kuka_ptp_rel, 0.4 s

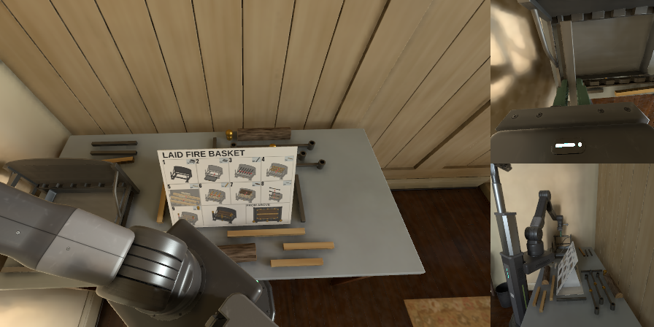R joints -25 50 75 0 55 75, 599 178 202, 0 0 -100, -77 -64 0, 15. Torso joints 520. Base. Camera -123 -54 810, 34 -43 -83, -78 -62 0

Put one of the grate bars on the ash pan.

PTP_REL {A1 -0.04, A2 1.10, A3 0.33, A4 -0.01, A5 -1.44, A6 0.04}
GRIP(0.0)
